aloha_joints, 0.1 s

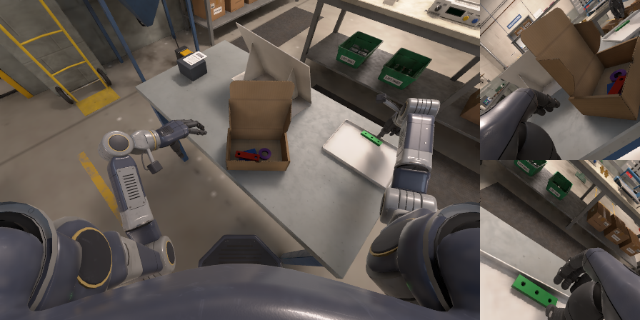R joints 53 51 -35 52 11 -63 26, 562 -590 869, 0 0 -100, 66 -75 0, 30, tips 15 24 124, 21 69 125, 4 69 125, -13 69 122, -28 72 109. L joints 25 9 -5 108 53 -85 -55, 464 168 933, 26 -27 -93, -64 67 -37, 96, tips 15 12 123, 21 -104 125, 4 -106 125, -12 -106 121, -28 -105 102. Torso joints 610. Base. Head 0 60. Camera 100 -1 1454, 49 0 -87, 0 -100 0
[0.437, 0.151, -0.080, 1.885, 0.922, -1.492, -0.966, 1.00, 0.015, 0.012, 0.123, 0.021, -0.104, 0.125, 0.004, -0.106, 0.125, -0.012, -0.106, 0.121, -0.028, -0.105, 0.102, 0.924, 0.883, -0.614, 0.914, 0.192, -1.095, 0.459, 0.31, 0.015, 0.024, 0.124, 0.021, 0.069, 0.125, 0.004, 0.069, 0.125, -0.013, 0.069, 0.122, -0.028, 0.072, 0.109, 0.610, 0.000, 0.000, 0.000, 0.001, 1.052]

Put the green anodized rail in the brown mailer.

[0.437, 0.150, -0.080, 1.885, 0.922, -1.492, -0.967, 1.00, 0.015, 0.012, 0.123, 0.021, -0.106, 0.124, 0.004, -0.107, 0.125, -0.012, -0.107, 0.121, -0.028, -0.105, 0.102, 0.914, 0.844, -0.616, 0.869, 0.169, -1.017, 0.473, 0.31, 0.015, 0.024, 0.124, 0.021, 0.069, 0.126, 0.004, 0.069, 0.125, -0.013, 0.069, 0.122, -0.028, 0.072, 0.109, 0.610, 0.000, 0.000, 0.000, 0.001, 1.052]
